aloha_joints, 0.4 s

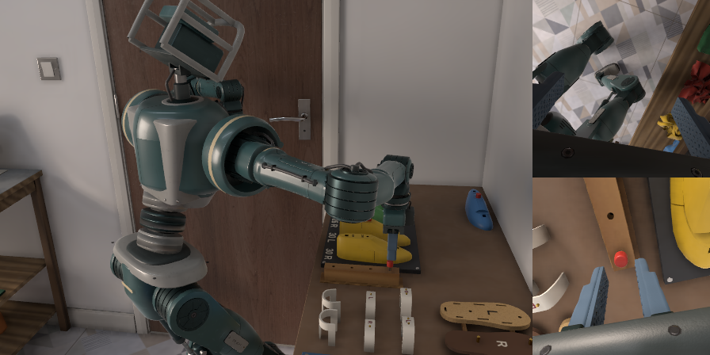R joints 64 95 -75 121 -93 80 78, 316 -423 89, 0 1 -100, 78 62 0, 29. L joints 96 41 -78 142 105 -96 147, 250 120 202, 0 -1 -100, 70 -71 1, 110. Torso joints 347. Base. Camera -588 -1121 716, 57 74 -36, 78 -62 -4
[1.676, 0.710, -1.358, 2.480, 1.837, -1.673, 2.574, 1.00, 1.120, 1.661, -1.304, 2.119, -1.627, 1.394, 1.367, 0.26, 0.347, 0.000, 0.000, 0.000]

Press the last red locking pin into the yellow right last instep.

[1.676, 0.710, -1.359, 2.479, 1.837, -1.673, 2.574, 1.00, 1.110, 1.658, -1.314, 2.121, -1.640, 1.377, 1.373, 0.26, 0.347, 0.000, 0.000, 0.000]
